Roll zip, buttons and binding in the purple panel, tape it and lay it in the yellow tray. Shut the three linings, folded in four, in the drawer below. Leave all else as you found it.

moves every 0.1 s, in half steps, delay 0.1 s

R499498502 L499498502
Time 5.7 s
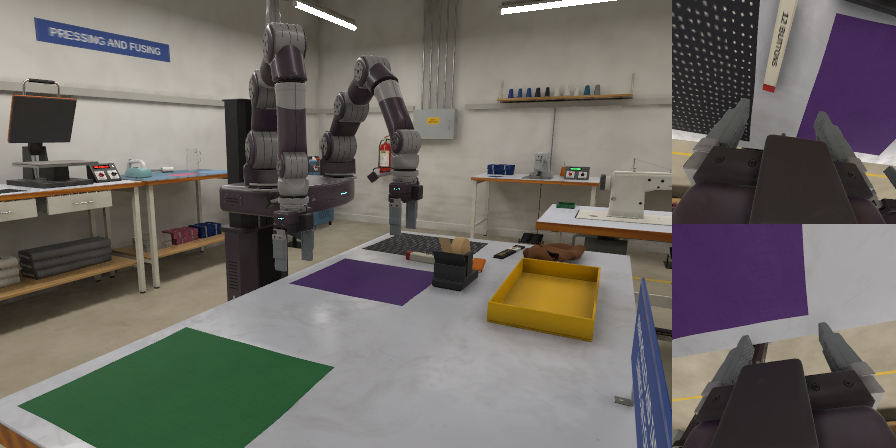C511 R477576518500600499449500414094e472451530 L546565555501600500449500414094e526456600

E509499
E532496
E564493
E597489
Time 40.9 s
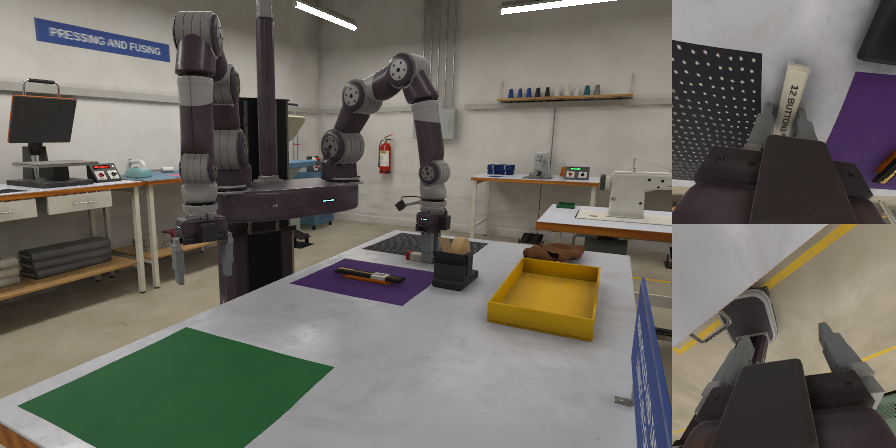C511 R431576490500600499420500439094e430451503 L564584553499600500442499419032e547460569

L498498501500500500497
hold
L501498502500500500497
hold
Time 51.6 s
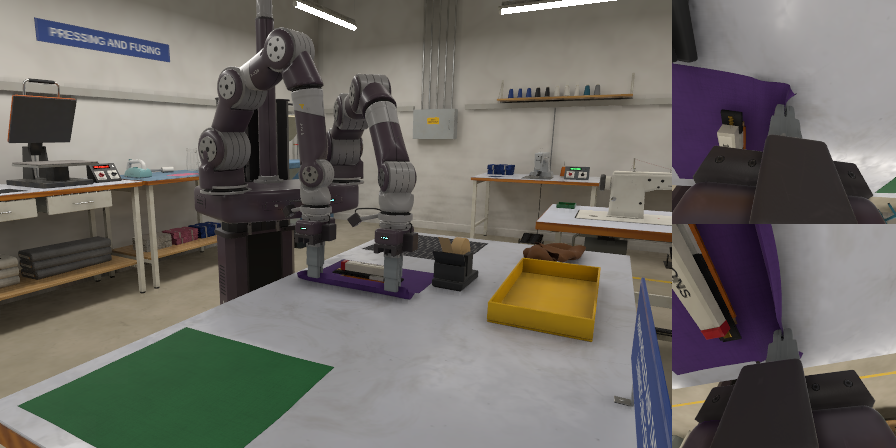C511 R490580508498600496450496414002e475455521 L531581484498600496449495414002e521476538

R512468523474500516500 L514466527474500516500
R517472527473500517500 L516470530474500516500
R519478531472500515500 L517478532473500514500
R518484534472500515500 L520484533472500515500
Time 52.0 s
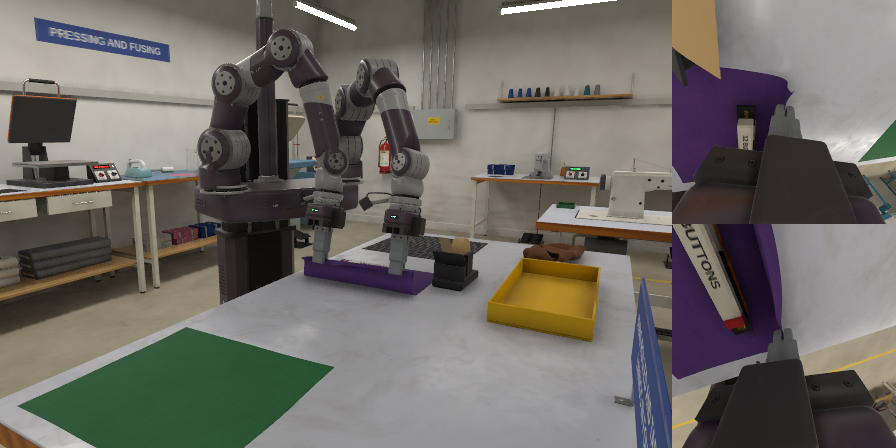C511 R493573513487597478451474416002e475453535 L534573489486597478451474417002e526466547

R517490532473500514500 L519490531474500516500
R516496530476502515500 L518494529476500515500
R514500527480502513500 L515500524477500512500e529508530
R511504521481500510500 L511502521479500511500
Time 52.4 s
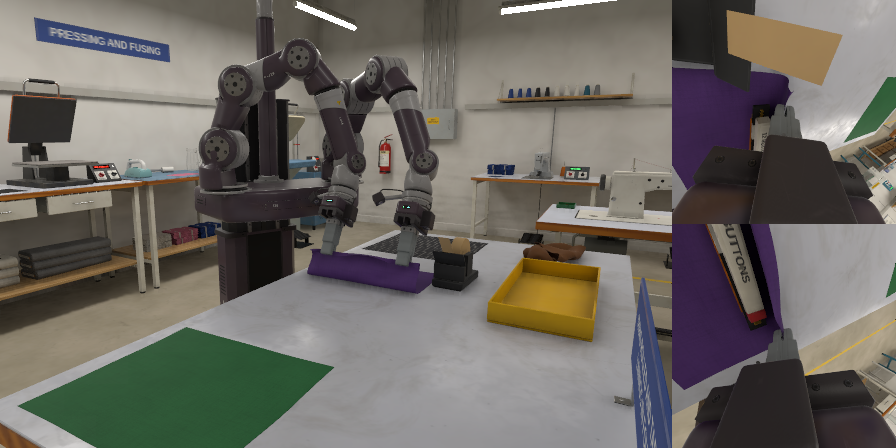C511 R497570520476588459455453424002e481457546 L538571496476589460456453423002e533464556

R505504513 L504502512488500507500
R498502505496500502500
hold
hold
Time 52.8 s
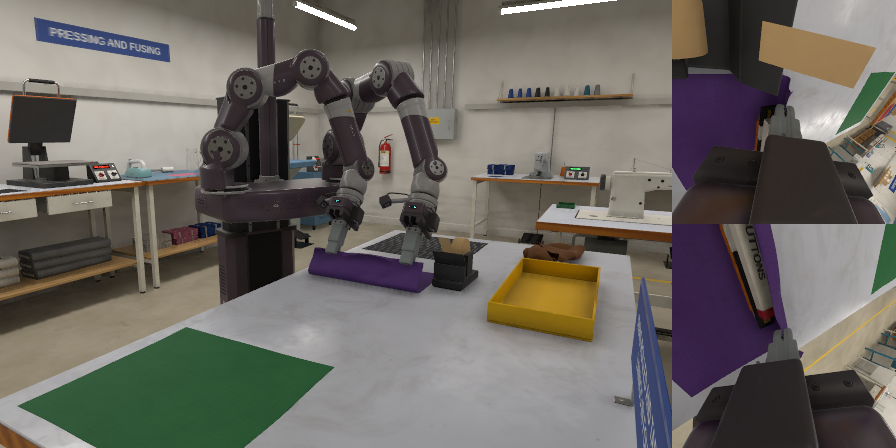C511 R499571523472583451458444429002e485461551 L540572499471583452458444428002e536465559

hold
hold
R498498501
hold
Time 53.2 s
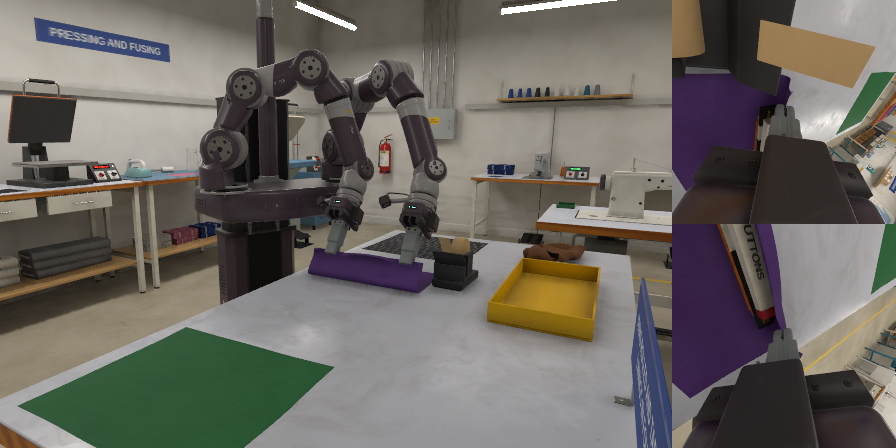C511 R499571523472583452458444429002e485462551 L540572499471583452458444428002e536465559

hold
R501504506500500500512 L501504506499500498512
R505508513500500500528 L505508513499500498528
R507510517 L507510517
R507510517 L506510515
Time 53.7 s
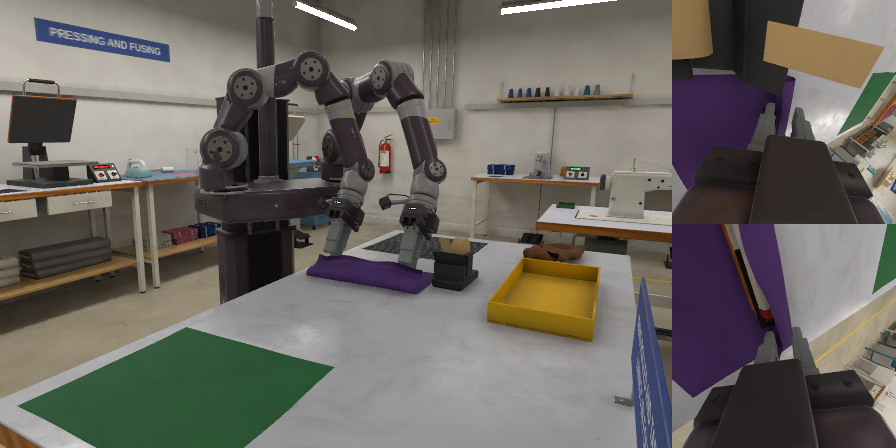C511 R499572524471583452458444429030e486462552 L540573500472583452458444429030e536466560

R504506512 L503506510
hold
hold
hold
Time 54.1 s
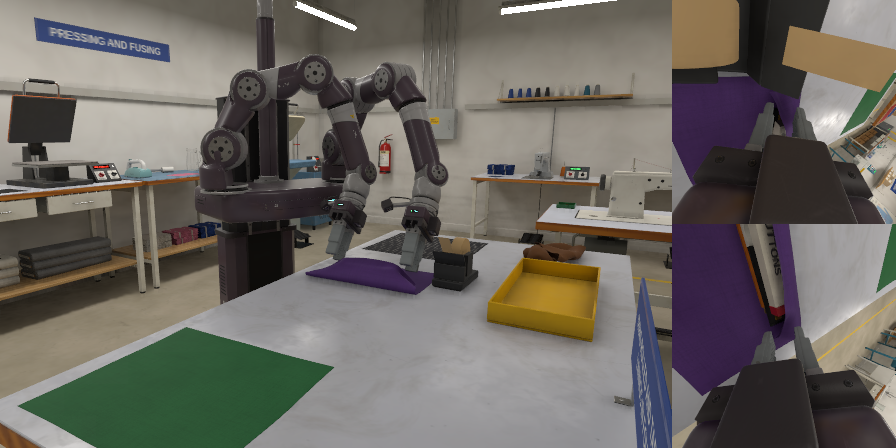C511 R501574527471583451458444429030e487464553 L542575503472583452458444429030e537467561

hold
hold
hold
R499496494511500494510 L492496498511500494510
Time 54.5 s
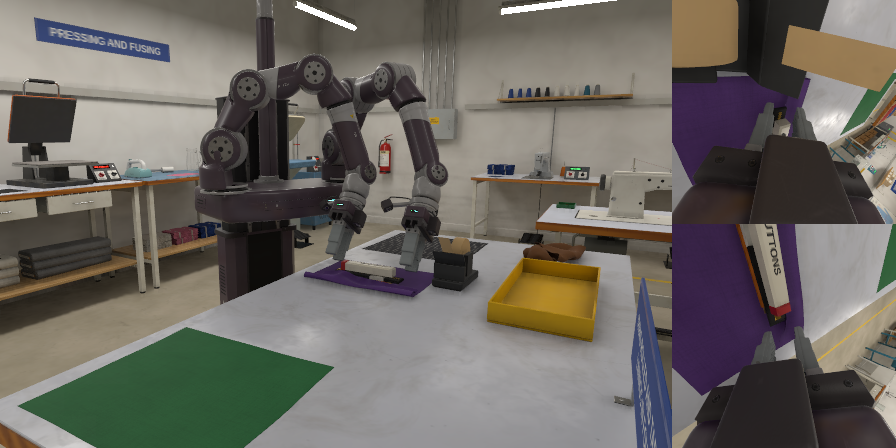C511 R501574527471583452458444429030e487464553 L541575503472583452458444429030e537467561

R499494489520500487500 L488494495521500489500
R497494486524500485500 L486494494525502487500
R497494486524500485500 L486494494525502487500
R499492489524500485500 L488492495524500485500
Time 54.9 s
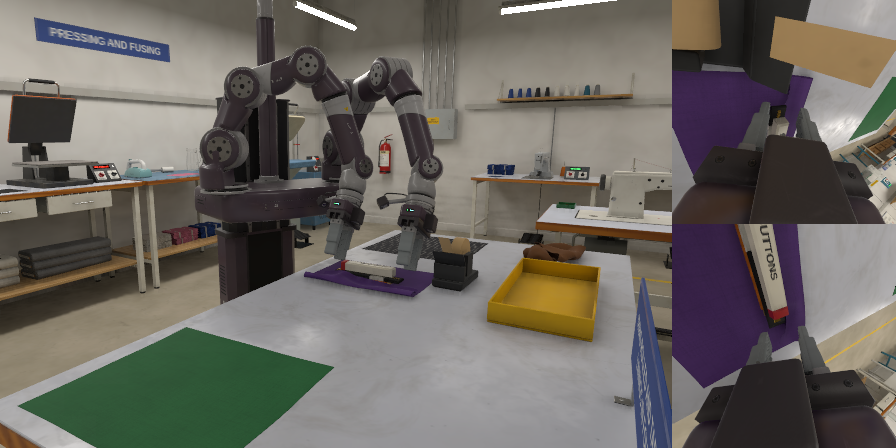C511 R501573525478590462454456423040e483459548 L540574502477590462454456423040e534463557

R499492489525500487500 L486492496522500486500
R499492489523500488500 L486492496523500488500
R500492491520500487500e487478466 L489492497523500488500e488500486
R499494494513500491500e495486482 L495494498515500490500e485500485
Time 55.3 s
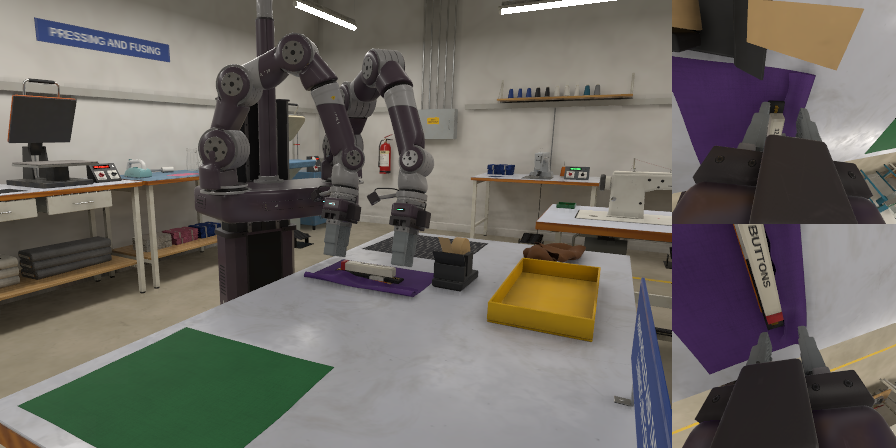C511 R501572522488597479451476416040e477454540 L537572500487597479451475417040e529460551

R499498498
hold
hold
hold
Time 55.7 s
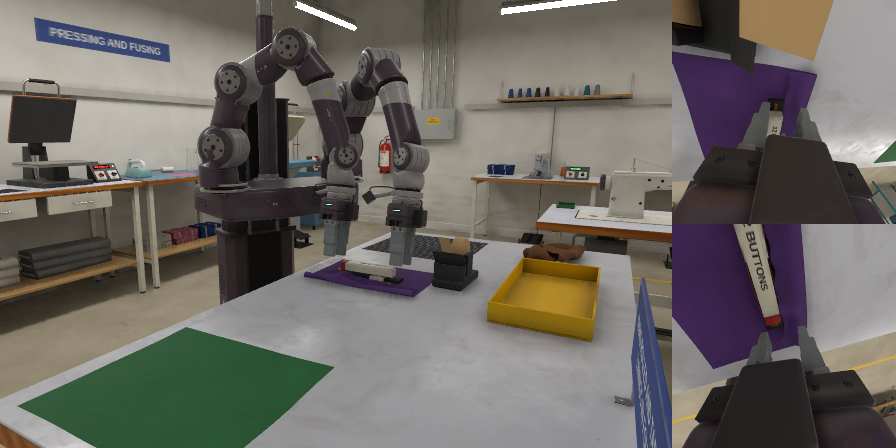C511 R501571521492599485450483415040e476452537 L537572500491599485450483415040e527460549

hold
R487506505492500506492 L502506492491500505492
R478514509483500511500 L509512484483500511500
R477516512479500511500 L513514482480500513500
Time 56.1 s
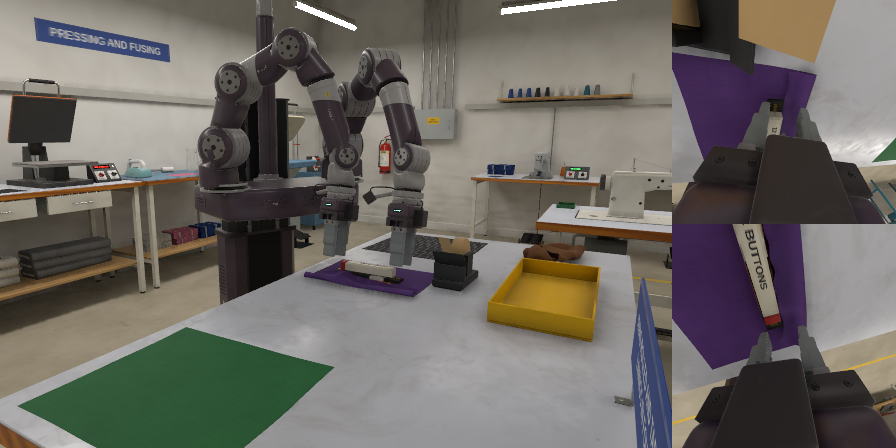C511 R500572521490598483450480416033e477453538 L537573499490598483450480416040e528461549

R479514511481500510500 L511514483481498510500
R484516504489500506500 L505516488487498505500
R490518498496500502500 L498518492
R493518495 L494518494
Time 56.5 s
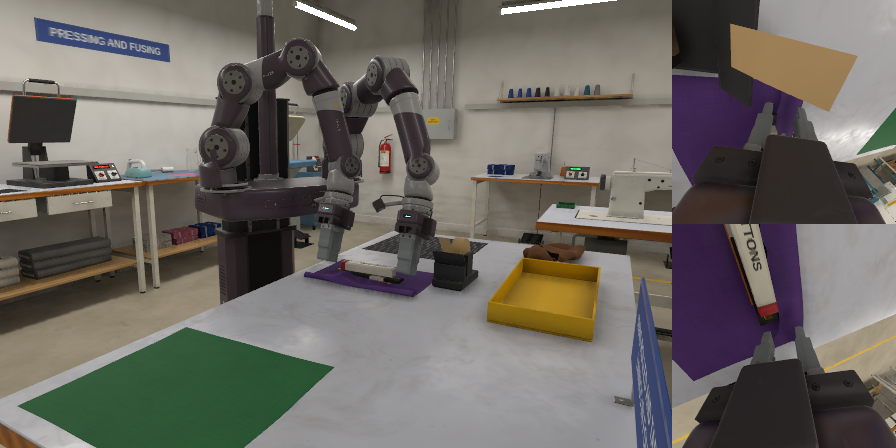C511 R496576523483594471452466419032e480457543 L539576495483594471452466419032e532465550

R495520496 L495520496
R495520496 L495518496
R495518496 L495518496
R497510499 L496510497
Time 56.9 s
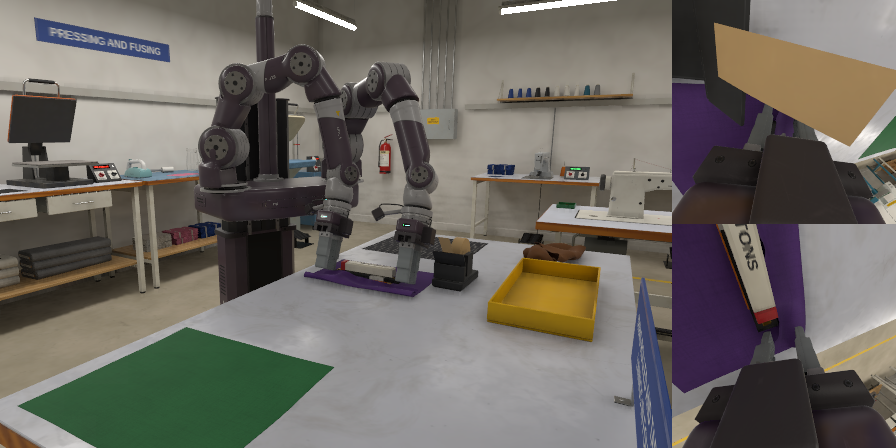C511 R495580521482594471452466419032e482461542 L539581494483594470453466419032e532469548

hold
hold
hold
hold
R496500497500500500492 L497500499500500500492
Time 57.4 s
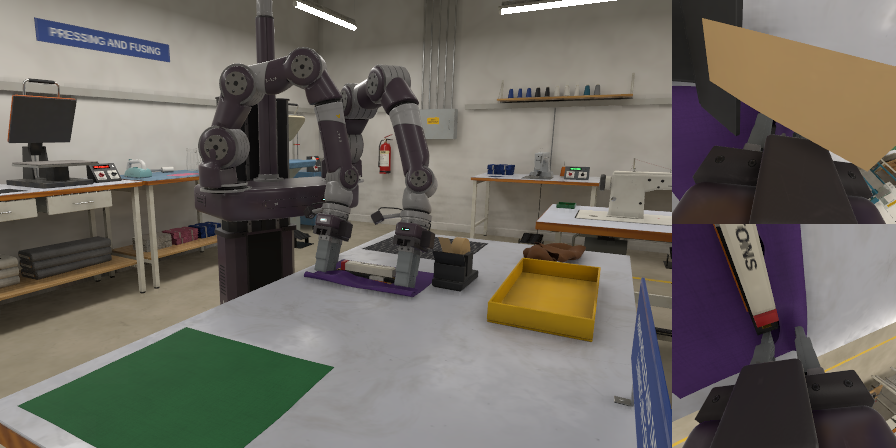C511 R495582521482594471452466419032e483462542 L538583494483594470452466419032e532470547

R495502496500500500482 L496502497500500500482
R495502496 L496502497
R495502496500500500486 L497502499500500500486
R497504499 L498502501
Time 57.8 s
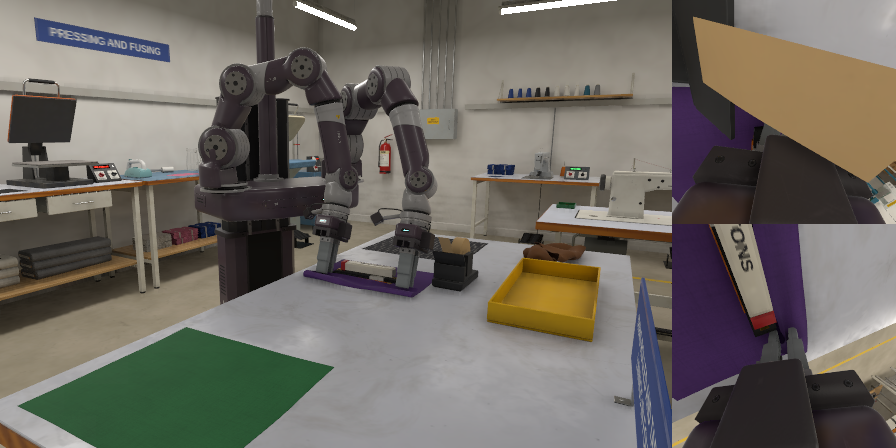C511 R494582520482594471452466419014e483462541 L538583493483594470452466419014e532471546

R499504503 L499504503
hold
L499500503
R498490501 L499490503
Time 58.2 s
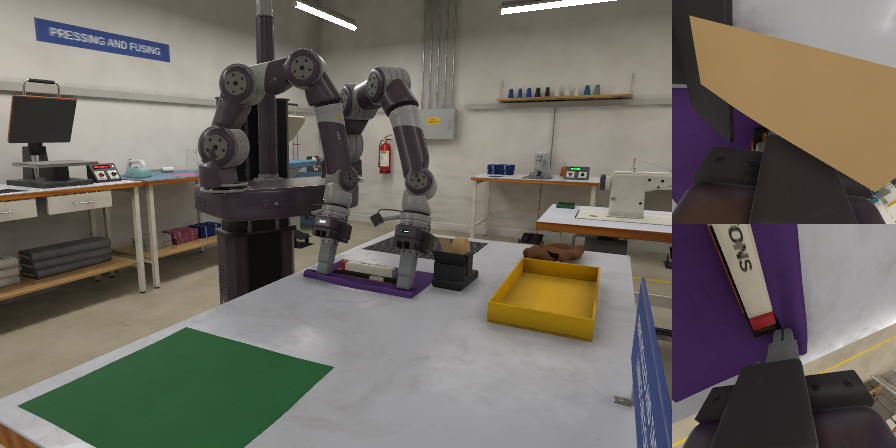C511 R494583520482594470452466419002e483463541 L538584493483594470452465419002e533471546

R497478499 L499478503
R497470499 L498468501
R497470499 L496470502
R498482501 L496482502
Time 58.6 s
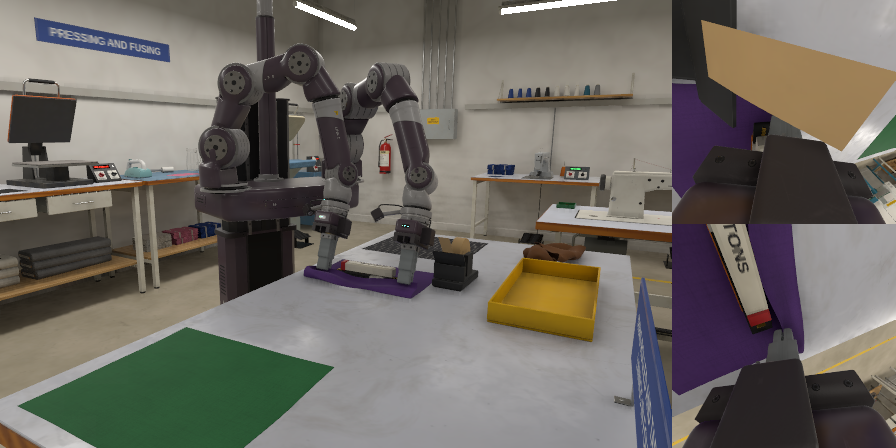C511 R494579520483594471452466419002e481460541 L538580493483594470453466419002e532468548

R498494501
L500498500
hold
hold
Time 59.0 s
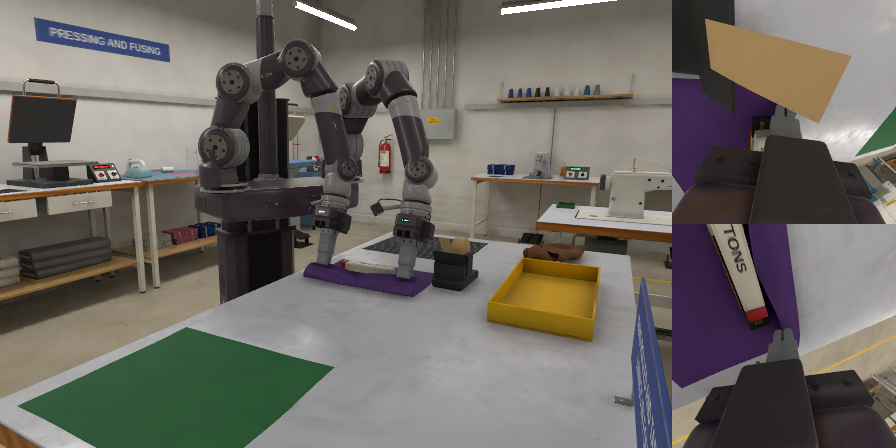C511 R494577520482594471452466419002e480458541 L538578493483594471453466419002e532467548

R496480497 L498478501
R495460496 L498458501
R497452504496500502500 L499452507496500502500
R504454512493500504500 L503456514493500504500
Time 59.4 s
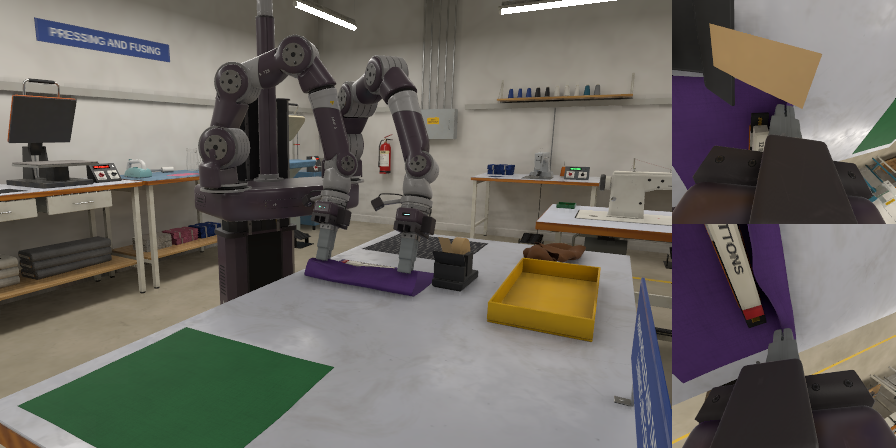C511 R494572519483594471452466419002e477454541 L538573493483594470453465419002e531464550

R513468525488500507500 L513468525489502506500
R520488534485500510500 L519486535487502509500
R522508538485500510500 L521506536485500510500
R520520534484500508500 L520522534484500508500
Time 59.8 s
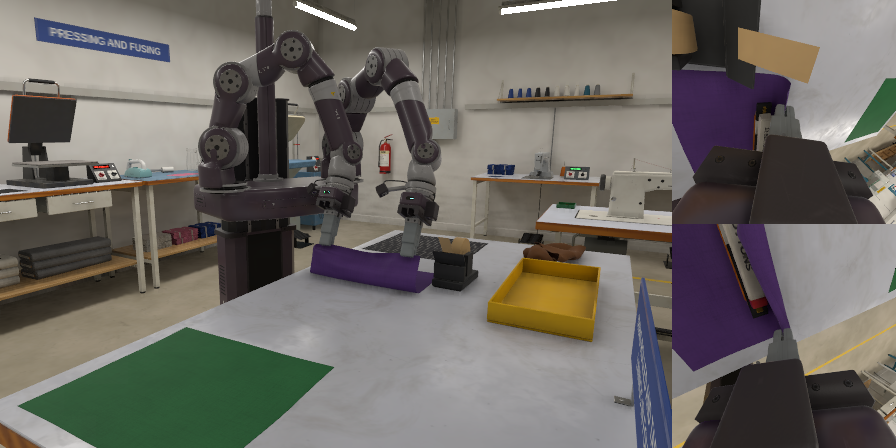C511 R496566524478590463454457422002e477453547 L541567498478590463454457422002e533459557

R514528527488500507500e521524523 L517528527488500507500e531522511
R507524517493500504500e525528518 L510528519491498505500e525522505
R501514506e518514509 L503518510e513516502
Re505502502 L499504503497500499500e503506501
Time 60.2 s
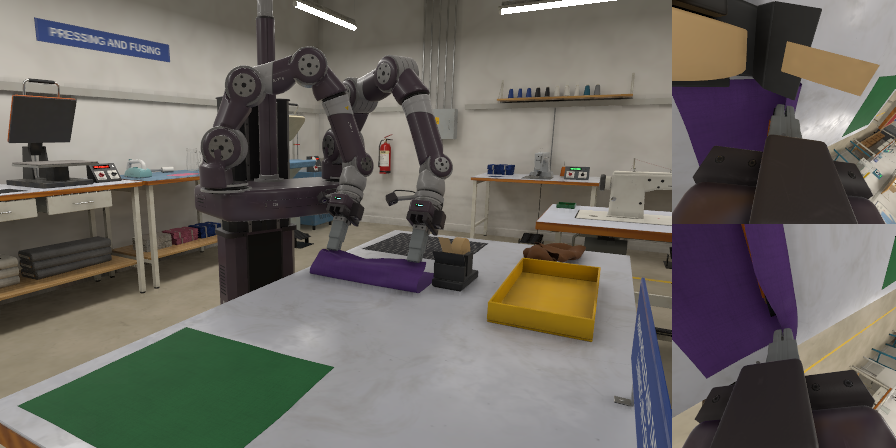C511 R500571530473585455457448427002e484460554 L545573504473585455457448426002e539464560

Le500502500
R496498502
hold
R498504501504500498500 L496502500505500497500
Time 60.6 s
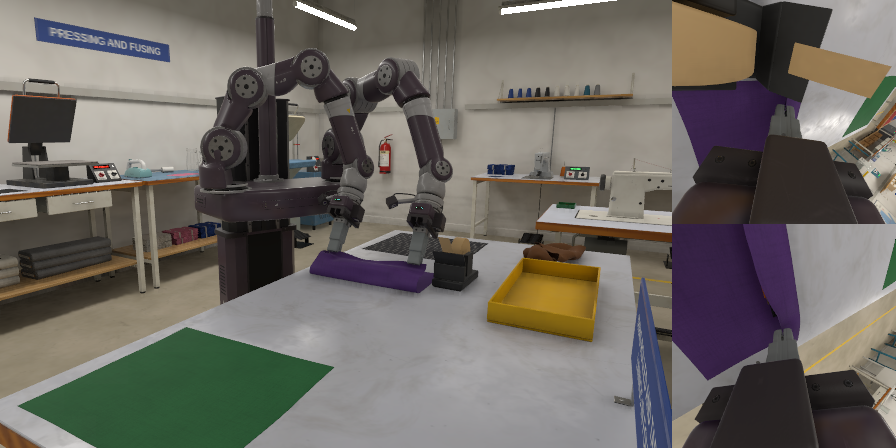C511 R500571530473585455457448427002e485460554 L545573504473585454457447427002e539464560

R499514503511500492500 L496508500514502493500
R498520501520500487500 L495514498521502489500
R497520499524500485500 L495518498525500487500
R495518496524500485500 L494518497524500485500
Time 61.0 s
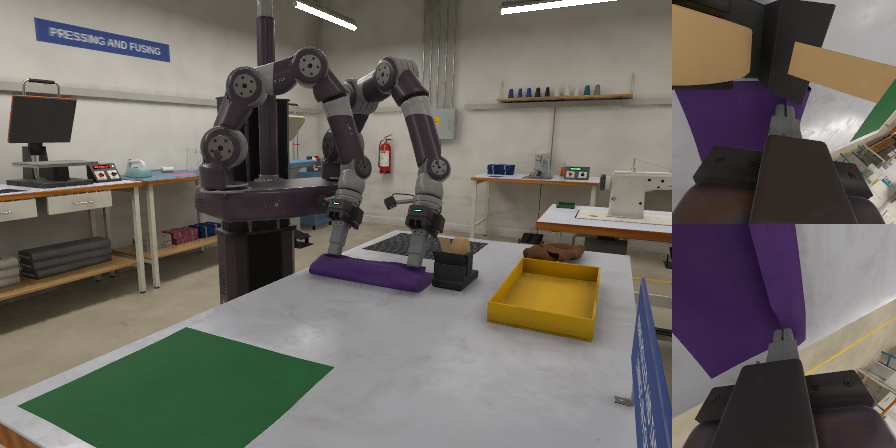C511 R500574530478590462454456423002e484460551 L545575504477590462454456423002e538464557

R494516497522500486500 L495516496522500486500
R496510497515500490500 L495510496518500491500
R497504499507500496500 L497504499
L499500503501500497500
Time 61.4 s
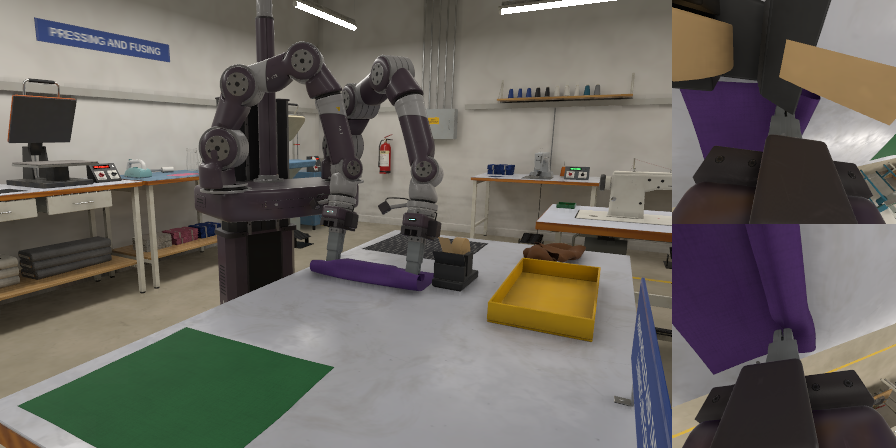C511 R500578529487596476451473417002e482458545 L544579503486596477451473417002e535464550

hold
hold
hold
R501500506500500500512 L501502506500500500512
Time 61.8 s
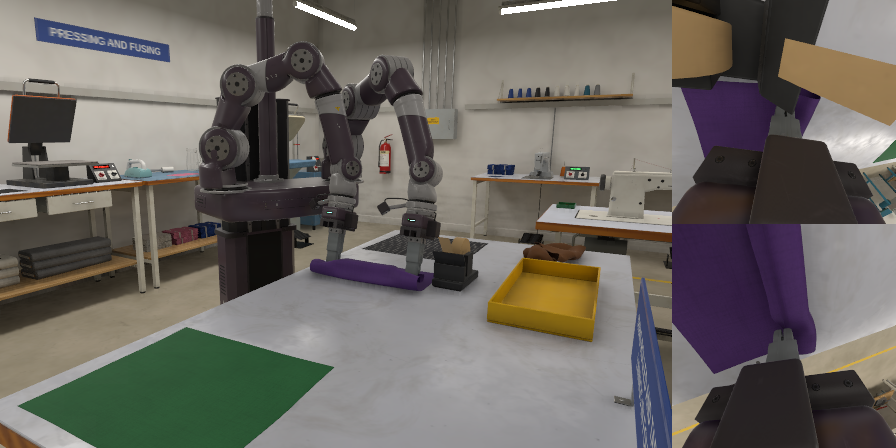C511 R500578529487596477451474417002e482458545 L544579503487597478451474417002e534464550

R505502513500500500530 L505504513500500500530
R509504518 L508502519
R510504519 L508502519
R505502513 L505502513
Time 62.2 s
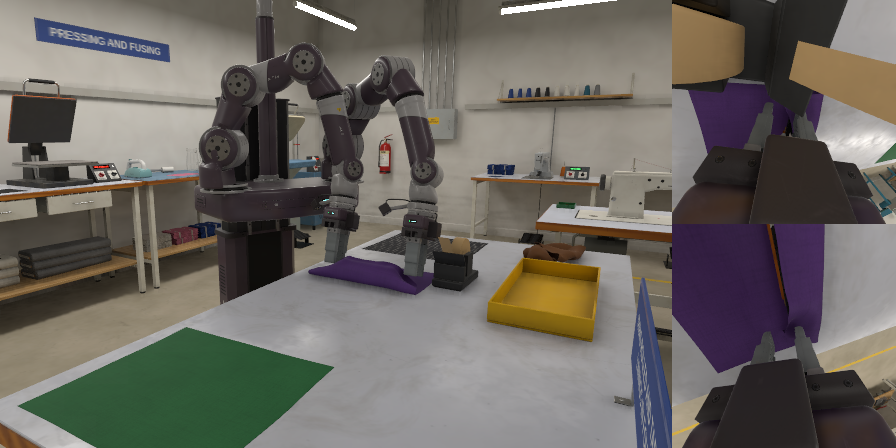C511 R501579532487596477451474417032e483459547 L545580505487597478451474417032e536464551

R500498504502500499500 L501496506502500499500
R501484502508500494500 L500482504509500495500
R505468504515500490500 L501468506514500493500
R504462507518500491500 L500462509518500491500
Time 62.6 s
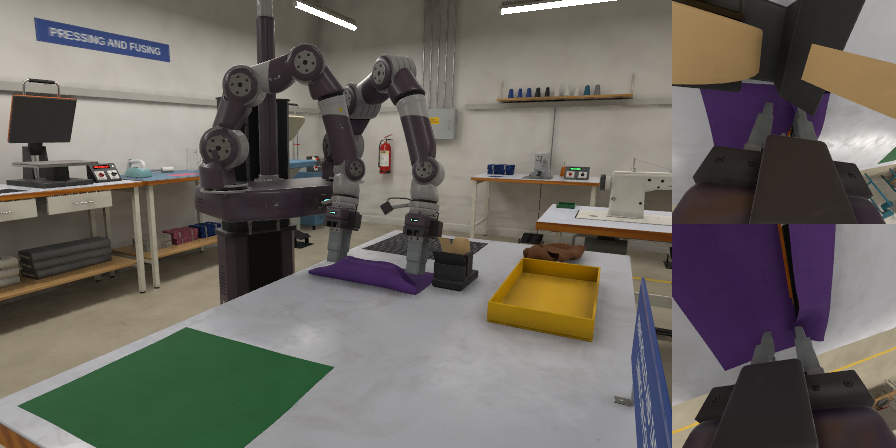C511 R502578533489597480451477416032e482458547 L547578507488597480450477416032e536463552

R505460509519500490500 L500462509519500488500
R506460508519500488500 L503462510519500488500
R506464508517500489500 L505464509518500491500
R503478505 L503476505511500494500
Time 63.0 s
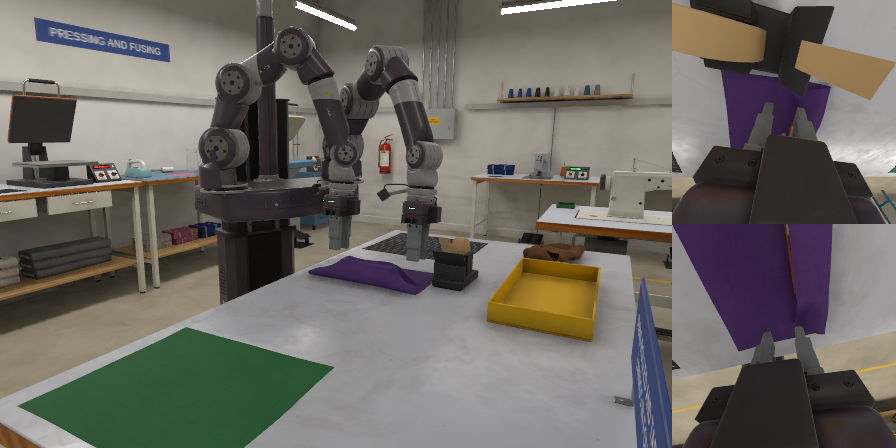C511 R504569535497600493450493414032e475450543 L547570509496600493449492414032e531458552

R501492502
hold
hold
R484494483502504499500 L486498496500500500508
